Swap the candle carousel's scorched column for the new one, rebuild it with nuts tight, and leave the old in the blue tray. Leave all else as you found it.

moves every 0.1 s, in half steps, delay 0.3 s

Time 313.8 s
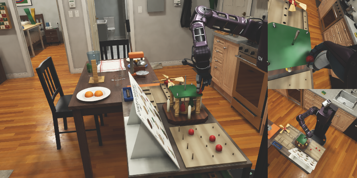C524 R574611493484597479559526577020t512523604i520555605m505556604r492534553l483533548e583529536

R501500493498626501500t502509498i499494498r500500498l500500498e503510544
R501500493498626501500t502510498m500495499r500500498e503524559
R500502494498626501500r500500498l500501498
R498502494500626500500r500501498e512504556
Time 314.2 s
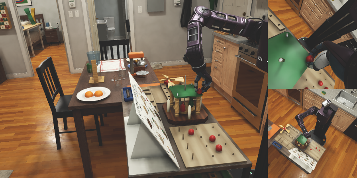C524 R575611493475597494594526523020t512523604i520555605m505556605r492534551l482533546e583529539

R496502495500626500500
R497502497500626500500e515492543
R497500497498622501500
R497502499498612501500
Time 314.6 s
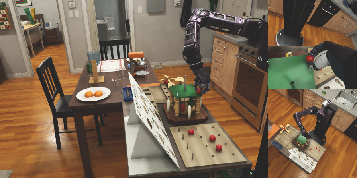C524 R574611492481597518570526433020t512523604i520555605m505555605r492534548l482534544e584531550

R497502499500604500500r499501499l500501499
R497502499500594500500
R498500501500582500500e519434440
R501500502500574500500e507478480
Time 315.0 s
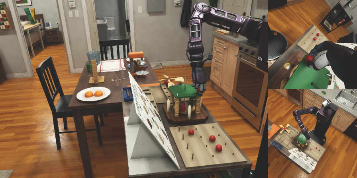C524 R574611492500597526499526403019t512523604i520555605m505555605r492535548l482534544e588525555

R501502502500580500500e491532532
R498502501500600500500t504510497r500501500e478578563
R497502503501620502500e476584547
R498500505501628502500
